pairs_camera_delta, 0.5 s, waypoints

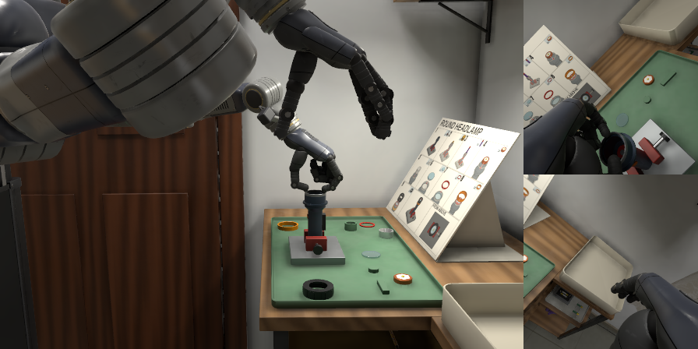R 83 -57 581, 1 98 19, 100 -1 -1, 96, tips 15 -12 123, 21 106 124, 4 106 125, -13 107 122, -28 104 102. L 113 39 1010, 2 98 19, -98 -3 22, 14, tips 17 -26 107, 17 -68 108, 6 -44 73, -10 -40 63, -22 -40 57. Base. Camera 372, -2 -98 -19

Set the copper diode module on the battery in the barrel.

R: position x=+0 y=+0 z=+0 rotation rx=+0.1 ry=+0.1 rz=-0.2 | L: position x=+15 y=-9 z=-17 rotation rx=-0.1 ry=-0.4 rz=+0.0 grip=+11 thumb thumb_x=-1 thumb_y=+7 thumb_z=+0 index index_x=-1 index_y=-7 index_z=+0 middle middle_x=+0 middle_y=+0 middle_z=+0 ring ring_x=+0 ring_y=+0 ring_z=+2 little little_x=+1 little_y=+0 little_z=+1 | base forward=+0 left=+0 turn_left=+0.0
